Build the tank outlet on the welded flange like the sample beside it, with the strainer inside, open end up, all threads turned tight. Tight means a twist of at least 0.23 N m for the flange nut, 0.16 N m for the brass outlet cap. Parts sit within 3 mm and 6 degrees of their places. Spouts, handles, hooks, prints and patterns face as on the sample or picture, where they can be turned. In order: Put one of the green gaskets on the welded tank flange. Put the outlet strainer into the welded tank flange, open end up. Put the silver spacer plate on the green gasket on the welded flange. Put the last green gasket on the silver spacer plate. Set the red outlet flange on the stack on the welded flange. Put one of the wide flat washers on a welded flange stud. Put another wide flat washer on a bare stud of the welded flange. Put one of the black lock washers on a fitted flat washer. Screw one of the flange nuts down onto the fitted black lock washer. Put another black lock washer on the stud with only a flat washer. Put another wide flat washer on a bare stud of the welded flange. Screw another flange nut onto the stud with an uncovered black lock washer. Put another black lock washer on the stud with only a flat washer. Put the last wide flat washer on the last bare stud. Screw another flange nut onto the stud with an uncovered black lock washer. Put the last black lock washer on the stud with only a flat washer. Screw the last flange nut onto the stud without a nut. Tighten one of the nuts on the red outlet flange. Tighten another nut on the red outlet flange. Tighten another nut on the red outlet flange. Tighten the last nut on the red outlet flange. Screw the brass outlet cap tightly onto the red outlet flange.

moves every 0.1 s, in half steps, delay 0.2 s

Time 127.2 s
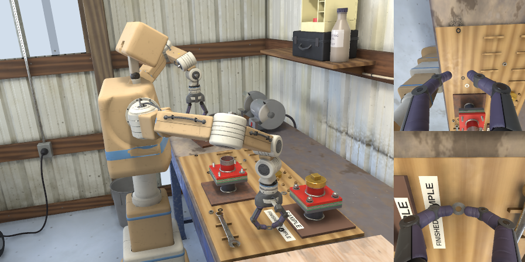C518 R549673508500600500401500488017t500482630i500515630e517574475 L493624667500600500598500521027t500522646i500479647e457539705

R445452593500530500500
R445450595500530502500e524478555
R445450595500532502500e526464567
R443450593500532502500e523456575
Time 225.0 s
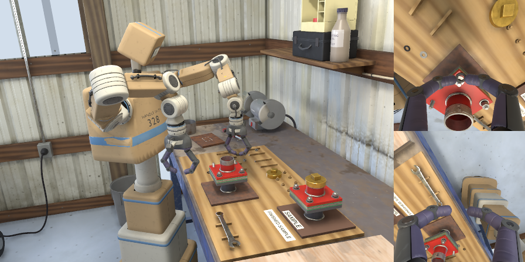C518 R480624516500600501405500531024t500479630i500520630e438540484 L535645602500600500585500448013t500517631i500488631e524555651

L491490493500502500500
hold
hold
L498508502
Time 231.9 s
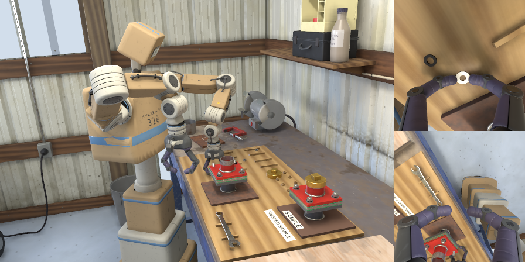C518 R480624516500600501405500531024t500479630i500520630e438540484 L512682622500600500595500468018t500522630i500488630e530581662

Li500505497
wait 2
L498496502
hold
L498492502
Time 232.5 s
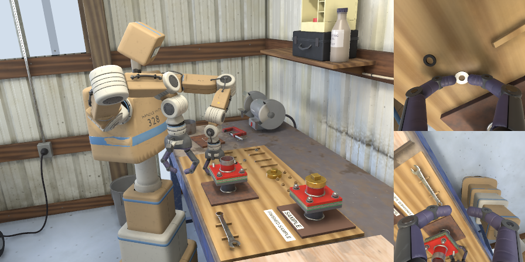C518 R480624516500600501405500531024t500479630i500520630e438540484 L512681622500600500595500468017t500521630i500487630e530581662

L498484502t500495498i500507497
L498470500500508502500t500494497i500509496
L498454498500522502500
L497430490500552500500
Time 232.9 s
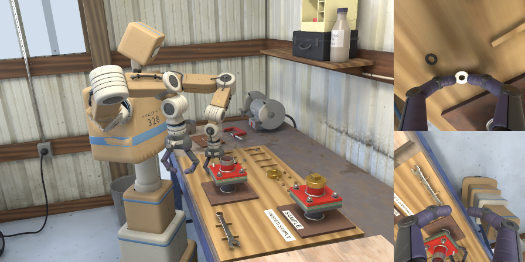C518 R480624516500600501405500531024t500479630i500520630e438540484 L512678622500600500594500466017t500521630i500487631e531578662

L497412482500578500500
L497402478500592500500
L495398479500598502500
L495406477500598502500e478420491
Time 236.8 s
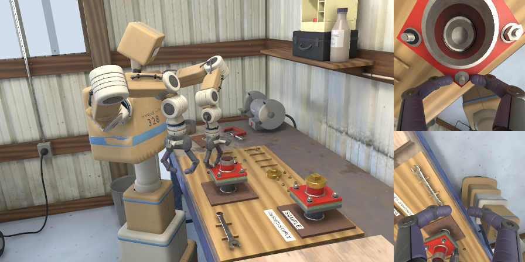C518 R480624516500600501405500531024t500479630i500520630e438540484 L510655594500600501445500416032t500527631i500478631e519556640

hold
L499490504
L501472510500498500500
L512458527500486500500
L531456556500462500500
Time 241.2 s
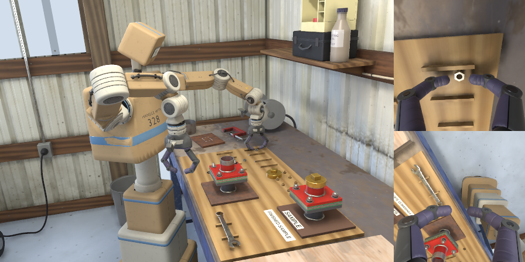C518 R480624516500600500405500531024t500479630i500520630e438540484 L572681694500600500598500518031t500524630i500476631e526581705

hold
Lt500497500i500504500
Lt500495500i500505500
L496498501i500505500
Lt500497500i500505500
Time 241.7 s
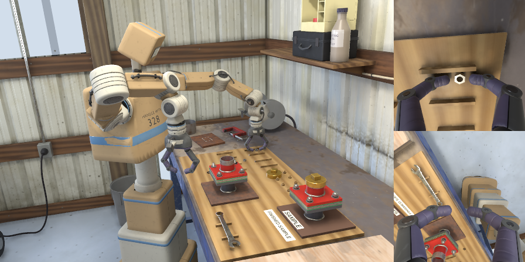C518 R480624516500600500405500531024t500479630i500520630e438540484 L572681694500600500598500518028t500523630i500478631e526581705

Lt500498500i500505500
Lt500498500i500505500
Lt500497500i500505500
L498500500t500496500i500505500
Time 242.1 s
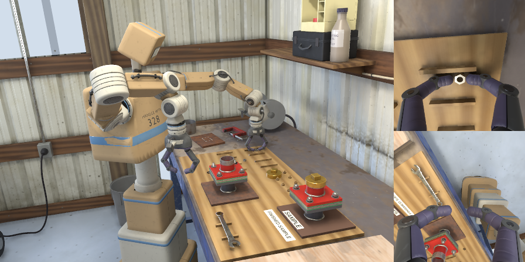C518 R480624516500600500405500531024t500479630i500520630e438540484 L572681694500600500598500518018t500519630i500484631e526581705

Lt500501500i500501500
L496498499t500500499i500503498
Lt500498498i500506497
Lt500495497i500507496
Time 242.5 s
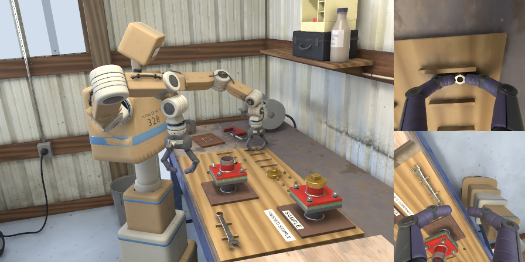C518 R480624516500600500405500531024t500479630i500520630e438540484 L572681694500600500598500518014t500517630i500486631e526582705

L498498500
Lt500494498i500507497
L496500501
hold
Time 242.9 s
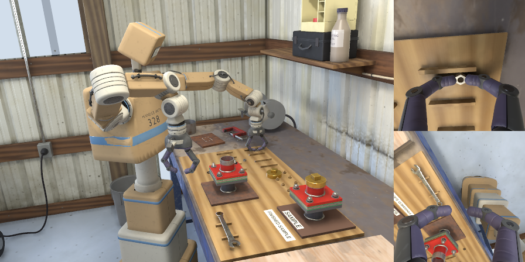C518 R480624516500600500405500531024t500479630i500520630e438540484 L572682694500600500598500518013t500517629i500488630e526582704

hold
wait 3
L496496501
hold
L496492499
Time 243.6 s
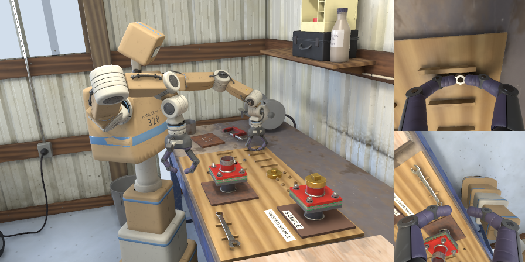C518 R480624516500600500405500531024t500479630i500520630e438540484 L572682694500600500598500518012t500516629i500487630e526582705

L495484497
L492472487500502500500
L486462472500506500500
L473458439500514500500
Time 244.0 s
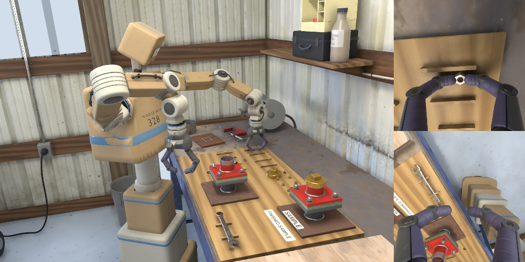C518 R480624516500600500405500531024t500479630i500520630e438540484 L571679693500600500599500517012t500516630i500487630e526580706

L460456409500522500500
L454456394500524500500
L454458392500524502500
L454458392500524502500
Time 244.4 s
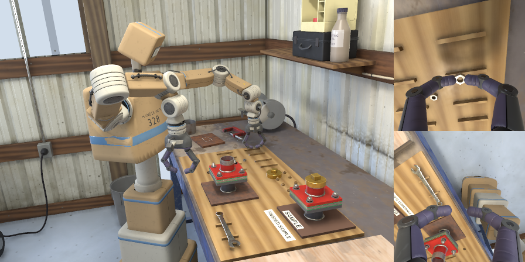C518 R480624516500600500405500531024t500479630i500520630e438540484 L564670676501600500600499503012t500516630i500487630e526574705

L452458392498526502500e516476445
L451456390498526500500e515472437
L452456392500524500500e514472429
L454458392500524502500e512476417
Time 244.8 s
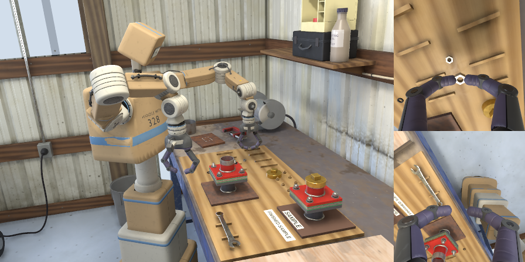C518 R480624516500600500405500531024t500479630i500520630e438540484 L555662652501600500599500484012t500516630i500487630e529568694

L453458390498526502500e505464408
L453456390498526500500e496458406
L452456392500524500500
L452458396500524502500
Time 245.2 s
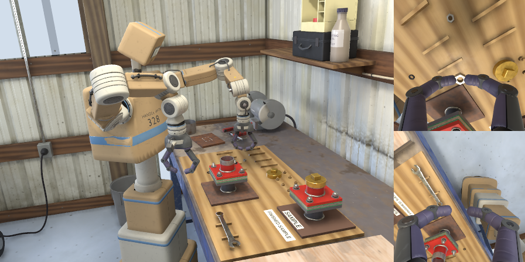C518 R480624516500600500405500531024t500479630i500520630e438540484 L545653629500600500594500466012t500516630i500487630e530561676

L455460400498524502500
L460464409498522500500t500496498i500508496e471470413
L467470426498518500500e469470426
L476480449498512500500
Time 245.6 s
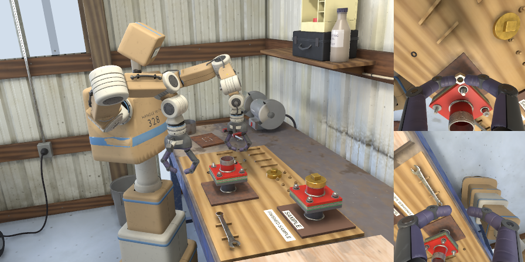C518 R480624516500600500405500531024t500479630i500520630e438540484 L536645607500600500587500451012t500516630i500487630e526555656

L485490470498508500500
L492496487
hold
hold
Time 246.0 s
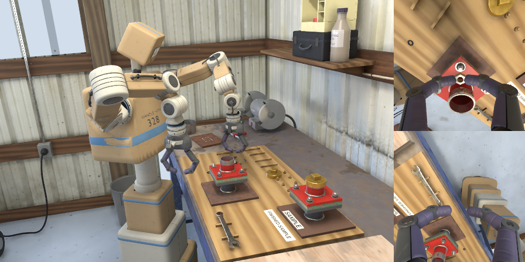C518 R480624516500600501405500531024t500479630i500520630e438540484 L532642598500600500583500445012t500516630i500487630e522553649

hold
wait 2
L501498506
L501500508
hold
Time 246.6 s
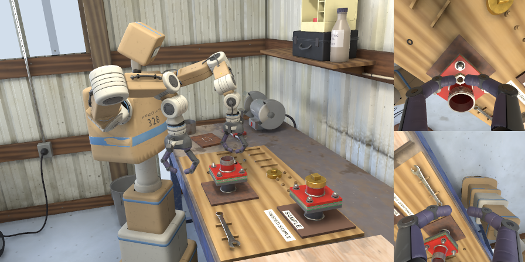C518 R480624516500600501405500531024t500479630i500520630e438540484 L532643598500600500584500445012t500516630i500487630e523553649

hold
L496504503
L496514501
L496524501
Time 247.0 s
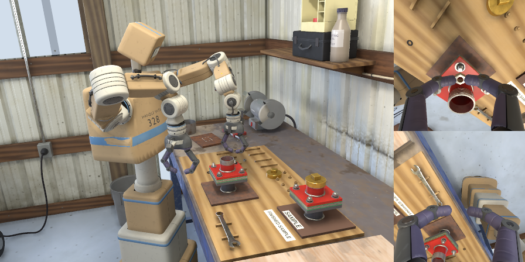C518 R480624516500600501405500531024t500479630i500520630e438540484 L533643599500600500584500445012t500516630i500487630e523553649

L498528502
L499524504
L499518504
L498514502
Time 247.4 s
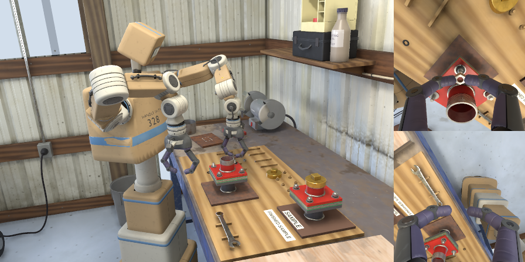C518 R480624516500600501405500531024t500479630i500520630e438540484 L533649599500600500584500445012t500516630i500487630e524557648

L498512502
L498510502
L499506504
L499502504
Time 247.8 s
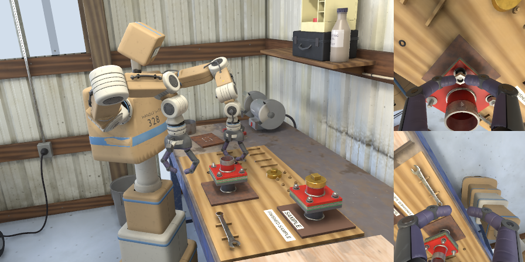C518 R480624516500600501405500531024t500479630i500520630e438540484 L532652598499600500583500445012t500516630i500487630e524559648

hold
hold
Lt500497499i500506497
Lt500499500i500502499
Lt500501500i500499500
Lt500503500i500497500
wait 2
L496498501t500499500i500498500
L493500491i500498500
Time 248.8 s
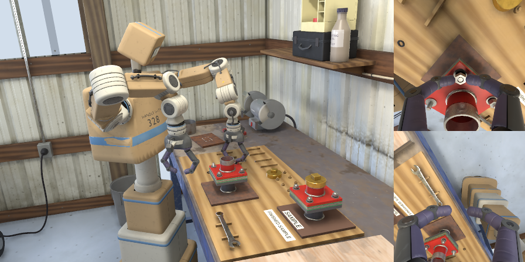C518 R480624516500600501405500531024t500479630i500520630e438540484 L533653599500600500584500445018t500519630i500485630e524560648

L489500483
L498500484
L513498492
L522498515
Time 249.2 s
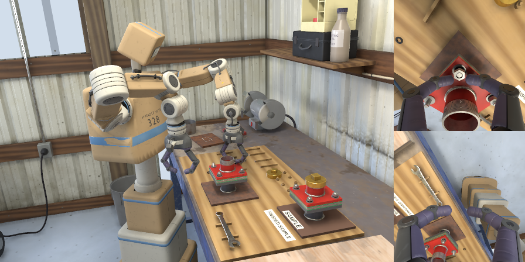C518 R480624516500600501405500531024t500479630i500520630e438540484 L532653595499600500584500445018t500518630i500483630e523560645

L521498535
L504498544
L478498531i500505499
L464498501i500502499
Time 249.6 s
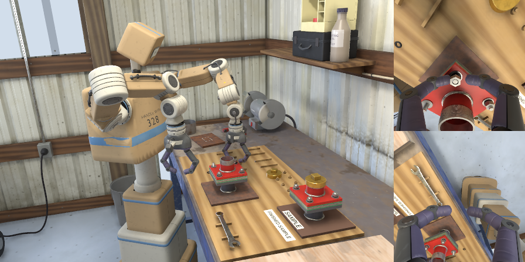C518 R480624516500600501405500531024t500479630i500520630e438540484 L535653600500600500584500445021t500518630i500481631e525560649

L470498472
L488498461
L514498474t500495498
L531498504
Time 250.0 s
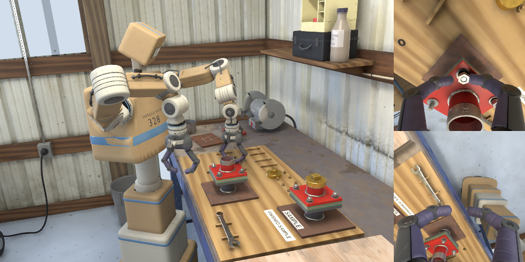C518 R480624516500600501405500531024t500479630i500520630e438540484 L531654597499600500584500445020t500520631i500483630e524561646

L527498534t500499500
L507498546i500501500
L481498533t500501500i500504499
L464498499
